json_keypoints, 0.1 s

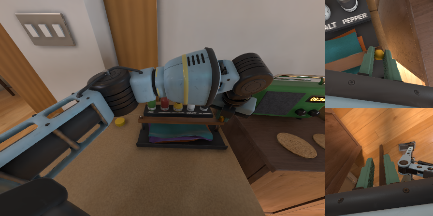R 269 -430 62, 1 0 -100, -100 -1 -1, 20. L 619 -68 94, 38 -6 -92, -17 -98 -1, 19. Base. Head 22 38. Camera 248 32 378, 73 29 -62, 37 -93 0
{"right": {"points": [267.7, -430.5, 181.9, 288.6, -430.0, 62.1, 248.7, -430.3, 61.8]}, "left": {"points": [573.5, -60.4, 205.2, 615.8, -86.5, 94.3, 622.5, -48.5, 94.7]}, "base": [0.0, 0.0, 0.000], "head": [0.382, 0.663]}

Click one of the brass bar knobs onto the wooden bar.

{"right": {"points": [267.4, -430.5, 181.8, 288.5, -430.0, 62.0, 248.6, -430.3, 61.6]}, "left": {"points": [573.5, -60.4, 205.2, 614.8, -91.9, 94.3, 623.5, -43.1, 94.7]}}
